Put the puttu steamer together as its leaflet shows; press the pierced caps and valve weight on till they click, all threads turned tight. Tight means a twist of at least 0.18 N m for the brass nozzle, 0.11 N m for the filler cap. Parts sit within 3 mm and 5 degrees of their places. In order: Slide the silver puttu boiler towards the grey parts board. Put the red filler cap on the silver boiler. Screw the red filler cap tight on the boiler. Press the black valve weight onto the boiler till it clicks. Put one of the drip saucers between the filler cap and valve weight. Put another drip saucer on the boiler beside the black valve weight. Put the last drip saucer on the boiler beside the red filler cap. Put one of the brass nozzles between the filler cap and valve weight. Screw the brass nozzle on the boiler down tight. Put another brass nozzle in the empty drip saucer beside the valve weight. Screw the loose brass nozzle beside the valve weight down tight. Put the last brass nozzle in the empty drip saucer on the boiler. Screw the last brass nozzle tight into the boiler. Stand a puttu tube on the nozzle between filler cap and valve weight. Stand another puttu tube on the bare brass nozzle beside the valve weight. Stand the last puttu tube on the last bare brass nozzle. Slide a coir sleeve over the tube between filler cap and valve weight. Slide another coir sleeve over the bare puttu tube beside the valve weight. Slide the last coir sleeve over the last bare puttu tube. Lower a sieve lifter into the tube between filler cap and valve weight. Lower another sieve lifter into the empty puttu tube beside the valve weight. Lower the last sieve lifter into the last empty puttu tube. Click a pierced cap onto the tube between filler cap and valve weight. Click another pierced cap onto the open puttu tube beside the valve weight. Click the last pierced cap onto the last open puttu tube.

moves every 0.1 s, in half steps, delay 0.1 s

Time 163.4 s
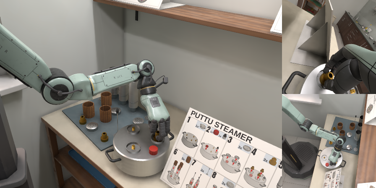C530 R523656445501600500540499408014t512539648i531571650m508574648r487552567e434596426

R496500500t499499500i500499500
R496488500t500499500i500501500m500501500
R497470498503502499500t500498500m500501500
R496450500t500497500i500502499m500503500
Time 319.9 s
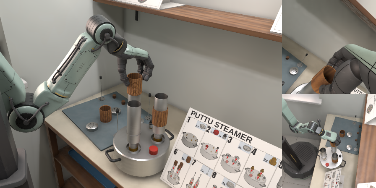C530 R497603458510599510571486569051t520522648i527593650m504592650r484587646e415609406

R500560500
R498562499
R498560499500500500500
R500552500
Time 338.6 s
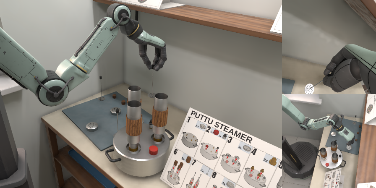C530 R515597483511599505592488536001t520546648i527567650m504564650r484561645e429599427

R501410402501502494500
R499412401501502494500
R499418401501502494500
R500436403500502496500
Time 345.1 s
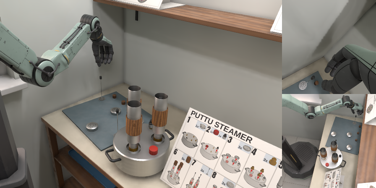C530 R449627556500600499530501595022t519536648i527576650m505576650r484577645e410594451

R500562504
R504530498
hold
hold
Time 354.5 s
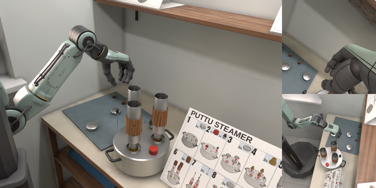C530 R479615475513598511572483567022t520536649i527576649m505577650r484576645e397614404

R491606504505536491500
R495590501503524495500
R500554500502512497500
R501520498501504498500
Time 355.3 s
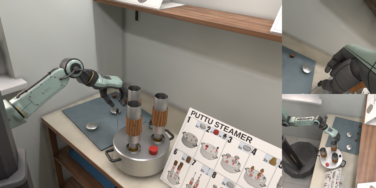C530 R478639476522597510588476542022t520536649i527576649m505577650r484576645e383615394

R498550499
R500532500
R500516500
hold
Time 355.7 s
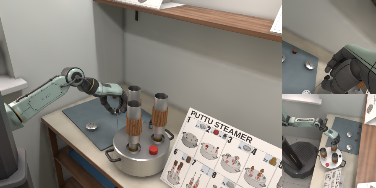C530 R478649476522597510587476542022t520536649i527576649m505577650r484576645e382615393

hold
hold
R500500500500498500500t500505500i500498501m500497500r500497500
Rt500506500i500497501m500495500r500496500
Rt500506500i500496500m500495500r500496500
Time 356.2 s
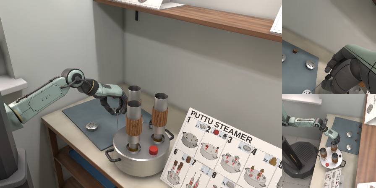C530 R478649476522597510587476543021t520537649i527576650m505576650r484576645e382615393

R500500500500502500500t500506500i500494500m500495500r500496500
R500500500500500500500t500505500i500494500m500495500r500496500
Rt500505500i500495500m500495500r500496500
Rt500501500i500493500m500495500r500496500
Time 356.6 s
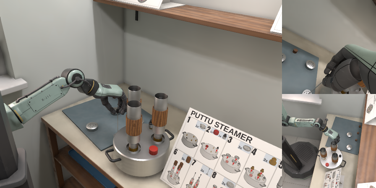C530 R478649476522597510587476542008t520543649i527571650m505570650r484571645e382615393

R500500500500502500500t500504498i500497499m500499499r500494500
R500500500500500500500t500509497i500495498m500499499
Rt501515495i499495497m500498498
hold
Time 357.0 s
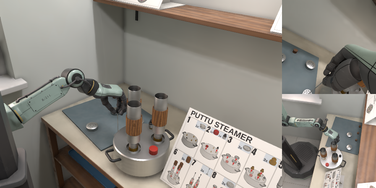C530 R478649476522597510587476543004t520545649i528567650m505568650r484564645e382615393

R500496500500502500500i499494498m501495498r500499500
R500482500
R500464500503504499500
R500438500504510500500
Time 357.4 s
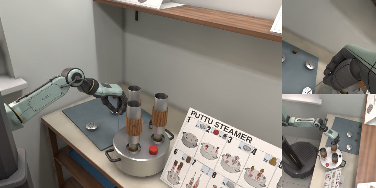C530 R478648476522597510588476542002t520547648i527567650m505569650r484563645e382615393

R500414500505518499500
R501394498508526498500
R502382497508532498500
R503374495511536497500
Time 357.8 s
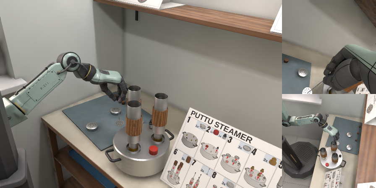C530 R478633476524596512591473532002t520547648i527567650m505569650r484563645e385615396

R503374490511540497500
R503374486509542496500
R504376481510544494500
R503378474511544493500
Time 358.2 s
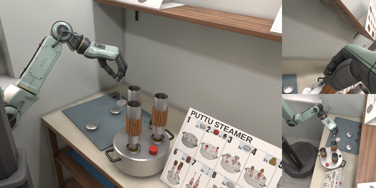C530 R479602474531594513595469499002t520547648i527567650m505569650r484563645e394614409

R505380464511546493500
R507390447509546492500
R513404429507544492500m500494497
R517438406505542491500
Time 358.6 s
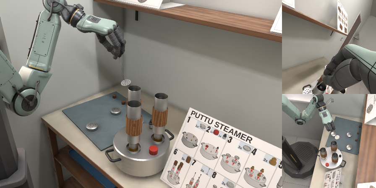C530 R480576466541591509586465464002t520547648i527567650m505569650r484563645e404608427

R519470386503540490500
R519492377502538492500
R520504380501534494500
R512522406499524495500
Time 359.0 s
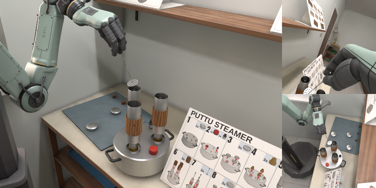C530 R485568442548588500570462439001t520547648i527567650m505568650r484563645e409607427

R502538436498516496500
R497528468498510499500
hold
hold
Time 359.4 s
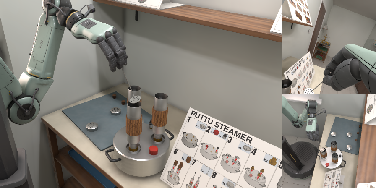C530 R486573427549587494560461430001t520547648i527567650m505568650r484563645e405610417

hold
R497508498503500499500
R492516498508500498500
R494516499
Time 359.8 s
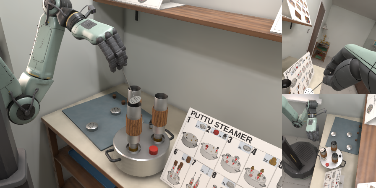C530 R486574427549587494560461430001t520547648i527567650m505568650r484563645e405611416

R502516501501498503500
R508522502499498506500
R511530504498500508500
R514540503497500510500
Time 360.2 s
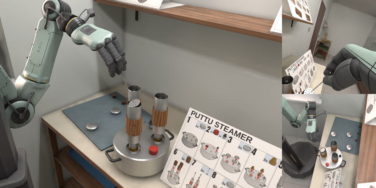C530 R486578427548588497561464430001t520547648i527567650m505568650r484563645e403612413

R516548504498500512500
R518552505497500514500
R519552506496500516500
R521554507496500516500t500510497
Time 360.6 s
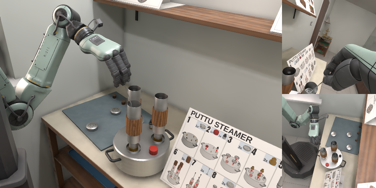C530 R489589428539592494564468431001t520547648i527567650m505568650r484563645e402612412

R521554507495500513500
R522554506494500515500
R522552506496500516500
R516538504499500511500
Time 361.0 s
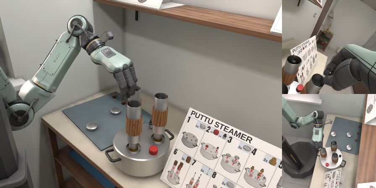C530 R494601429528595490568473432001t520547648i527567650m505568650r484563645e404612411

R510522503499500506500
R503510502
hold
hold
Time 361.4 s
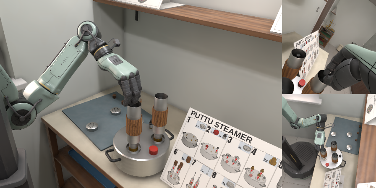C530 R496608430522597489569476432001t520547648i527567650m505568650r484563645e405611412

hold
R500500500500498500500t500508497i500495498m501496498
Rt500503499i500498499m500498499
Rt500499500i500501500m500501500
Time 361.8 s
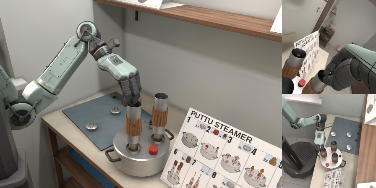C530 R496608430522597489570476432001t520547648i527567650m505568650r484563645e405611411

R500498500r500501500
Rt500499500i500501500m500501500r500502500
R500496500t500499500i500501500m500501500
R500484500t500497500i500503500m500503500r500504500
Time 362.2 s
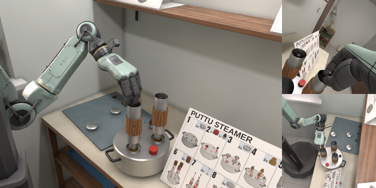C530 R496608430522597489570476432005t520546649i527568650m505570650r484564645e405611411

R500470504501498498500t500492500i500507500m500507500r500509500
R501464526502496497500t500489500i500510500m500510500r500514500
R503464550505496496500t500488500i500511500m500511500r500514500
R507478585504494498500t500488500i500511500m500510500r500512500
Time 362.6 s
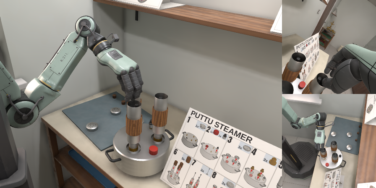C530 R496602433524597490570476433018t520539649i527575650m505577650r484572645e407610414

R511492610504492500500t500489500i500510500m500510500r500512500
R513500623505490503500t500489500i500511500m500511500r500512500
R514502625506490506500t500488500i500511500m500511500r500512500
R513506623505488507500t500488500i500511500m500511500r500511500
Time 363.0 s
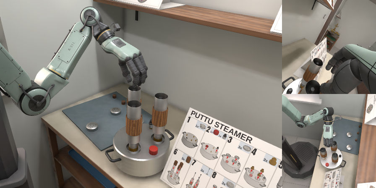C530 R498599455524597494574478437045t520525649i528588650m505590650r484588645e413606426

R513516618505488507500t500491500i500508500r500509500
R513540611505488507500
R510566603504486509500
R510588584503486511500t500499500
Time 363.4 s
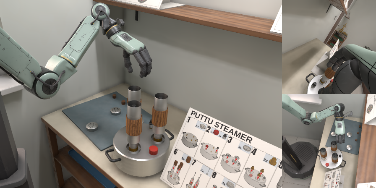C530 R501604482519598498580483442068t520513649i528599650m505600650r484600645e418598439

R508602567503486511500
R508612551504486509500
R506620538502488508500
R504626525501488510500
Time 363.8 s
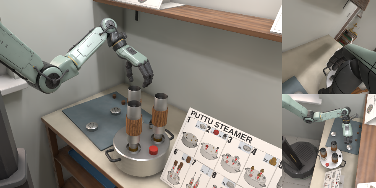C530 R502625498511599500587490451069t520512649i528600650m505601650r484601645e419596443

R503626518501488510500
R503626511502490508500
R503624506500492507500
R501610503501494505500
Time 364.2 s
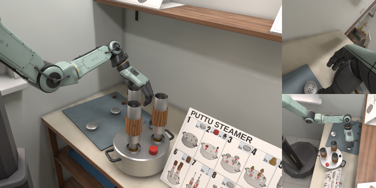C530 R503653503503600500591497458069t520512649i528600650m505601650r484601645e420595443

R500588500502496504500
R499550497
R499516497
hold
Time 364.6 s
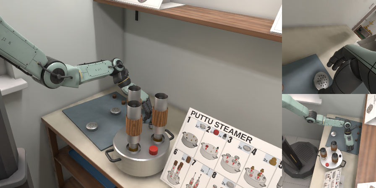C530 R503672504500600500592500461069t520512649i528600650m505601650r484601645e422592445

hold
R501526498
R501550498500498500500
R501546498
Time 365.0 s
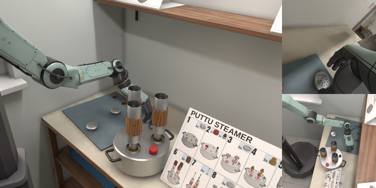C530 R503674503500600500592500461069t520512649i528600650m505601650r484601645e423592446

R500530500
R500514500
hold
hold
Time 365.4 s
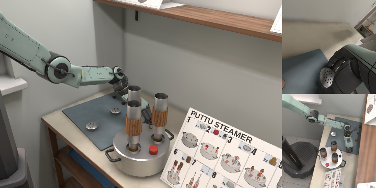C530 R503682503500600500592500462069t520512649i528600650m505601650r484601645e425589449

hold
hold
Rt500504500i500497500m500496500r500496500
R500500500500498500500t500505500i500495500m500495500r500495500
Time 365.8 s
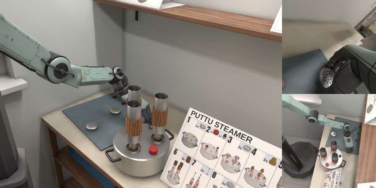C530 R503682503500600500592500462069t520512649i528600650m505601650r484601645e425589448

R500500500500500500500t500505500m500495500r500495500
Rt500504500i500495500m500495500r500495500
Rt500504500i500495500m500495500r500495500
R500500500500498500500t500504500i500495500m500495500r500495500
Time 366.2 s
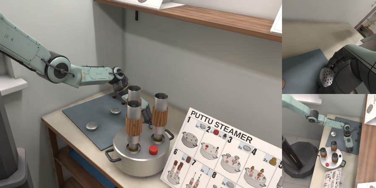C530 R503682503500600500592500462057t520518649i527594650m505594650r484595645e425589449

R500498500500500500500t500504500i500495500m500495500r500495500
R498496499t500499500i500499500m500494500r500495500
R500480500t500507499i500496499m500498499r500495500
R500460500t502525495i499487497m501495498
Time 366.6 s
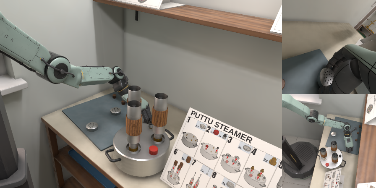C530 R503681503500600500592500462053t520518649i528590650m505589650r484588645e425589448

R501440498t503542489i499478495m501491497
R499426497t504544487i499476494m501488496
R499414497500498500500t504543486i499473493m500485496r500499500
R502400497m501484496r500497500
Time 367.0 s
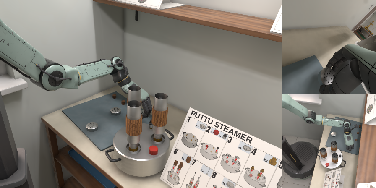C530 R503666503500600500592500462049t520523648i527590650m505591650r484586645e421594444

R504388493499496502500
R504380489
R504378484497496501500
R507376483
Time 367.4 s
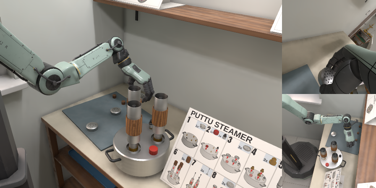C530 R504641501500600501593500464048t520523648i527590650m505591650r484583645e420596441

R508376477499496502500
R511380469499496502500
R517384459499496502500
R522390446499496502500
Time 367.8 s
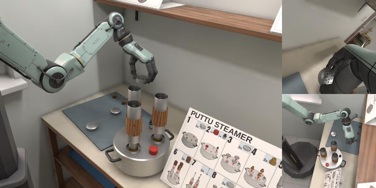C530 R506615495500600501595500467048t520523648i527590650m505591650r484583645e423594441

R527406428497496501500
R533428410498496499500
R537454395500496500500
R540480385499496502500
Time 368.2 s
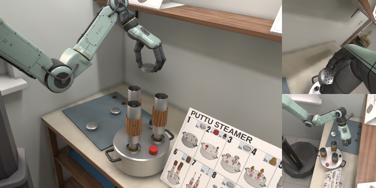C530 R512596478501600501596500471048t520523648i527590650m505591650r484583645e430592438

R541494383
R541502383498498499500
R535514398498498499500
R524536431
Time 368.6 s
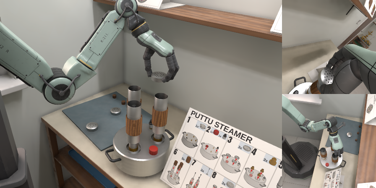C530 R521595452500600500596500473048t520523648i527590650m505591650r484583645e435595426

R512546463500498500500
R503528486
hold
hold
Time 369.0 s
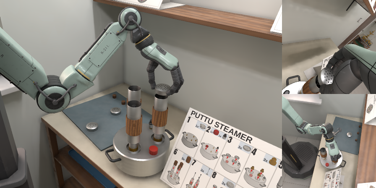C530 R524602445500600500597500474048t520523648i527590650m505591650r484583645e433599418

hold
hold
R496506502496500500500
R494514506492500498500
R495520504
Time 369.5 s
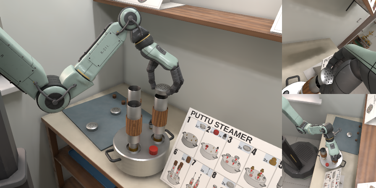C530 R523603445500600499597500474048t520523648i527590650m505591650r484583645e433599419

R497524501
R498522499
R501518498
R500516500
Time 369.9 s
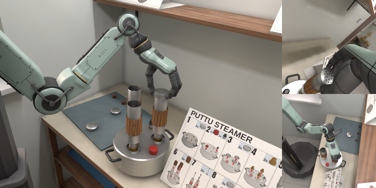C530 R523608445501600497597498474048t520523648i527590650m505591650r484583645e430601418

R500514500
R500516500
R500520500
R498522499
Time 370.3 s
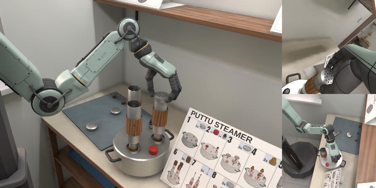C530 R523611445501600497597498474048t520523648i527590650m505591650r484583645e428602418

R498528499
R500530500
R500532500
hold
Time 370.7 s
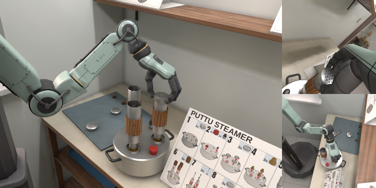C530 R523612445503600497597497474048t520523648i527590650m505590650r484583645e428602417

hold
hold
R497514498
R498508499
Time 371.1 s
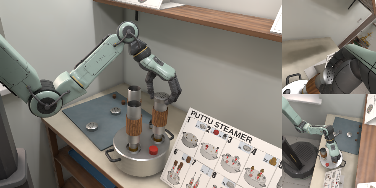C530 R523613446502600497597497474048t521523648i527589649m505591650r484583645e427603417

R500496500
R498486499
R498484499
hold
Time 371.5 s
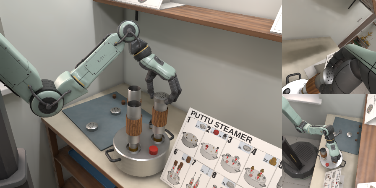C530 R523612445501600497597498474048t521523648i527589650m505591650r484583645e428602417

hold
hold
hold
R500488500
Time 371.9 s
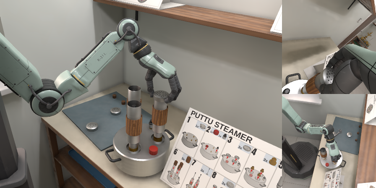C530 R523611445501600497597498474048t521523648i527589650m505591650r484583645e428602418

R498480499
R498476499
R498476499
R499484502
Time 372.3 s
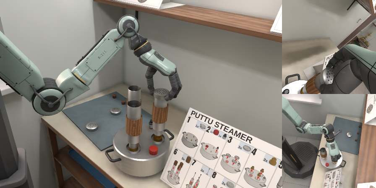C530 R523608445501600497597498474048t521523648i527589650m505591650r484583645e429601418

R500494500
R500498500
hold
hold
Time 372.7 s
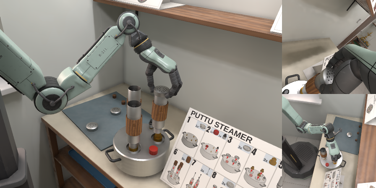C530 R523606445501600497597498474048t521523648i527589650m505591650r484583645e430600419

hold
hold
hold
hold
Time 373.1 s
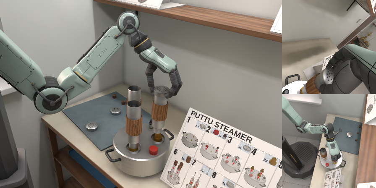C530 R523606445501600497597498474048t521523648i527589650m505591650r484583645e431600419

R499498502497500498500
R500496504495500497500
hold
R499500502
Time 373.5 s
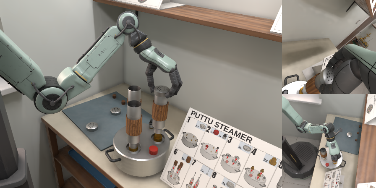C530 R523606446502600495597497474048t521523648i527589650m505591650r484583645e430600419

R498504499
R498506499
R500508500
R500510500
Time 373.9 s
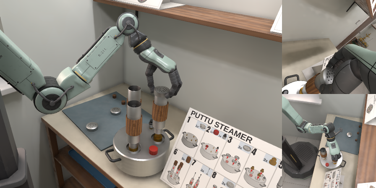C530 R523607446502600495597497474048t521523648i527589650m505591650r484583645e430601419

R498506499
hold
hold
hold
